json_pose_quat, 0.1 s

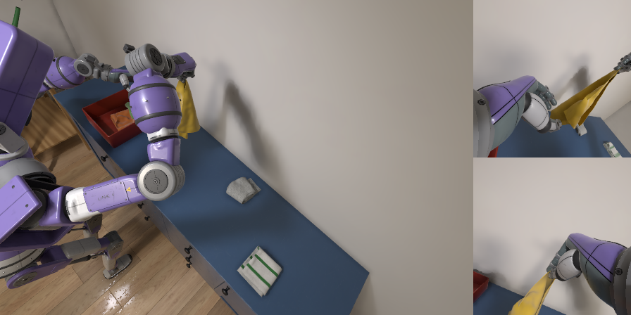R 593 -109 462, 28 19 -94, 96 -4 28, 0, tips 9 42 124, 17 47 124, 6 45 63, -10 43 55. L 531 74 291, -3 -93 -38, -100 4 -1, 30, tips 15 -24 125, 23 -70 125, 6 -69 125, -10 -40 66. Base. Camera 180 -614 1000, 49 26 -83, 67 -73 16
{"right": {"position": [0.593, -0.109, 0.462], "rotation": [0.031, 0.701, 0.692, 0.169], "gripper": 0.000, "thumb": [0.009, 0.042, 0.124], "index": [0.017, 0.047, 0.124], "middle": [0.006, 0.045, 0.063], "ring": [-0.010, 0.043, 0.055]}, "left": {"position": [0.531, 0.074, 0.291], "rotation": [0.401, 0.574, -0.598, 0.389], "gripper": 0.030, "thumb": [0.015, -0.024, 0.125], "index": [0.023, -0.070, 0.125], "middle": [0.006, -0.069, 0.125], "ring": [-0.010, -0.040, 0.066]}, "base": [0.000, 0.000, 0.000]}

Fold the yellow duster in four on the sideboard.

{"right": {"thumb": [0.017, 0.066, 0.115], "index": [0.021, 0.028, 0.115], "middle": [0.006, 0.044, 0.063], "ring": [-0.010, 0.043, 0.056]}, "left": {"middle": [0.006, -0.070, 0.125]}}
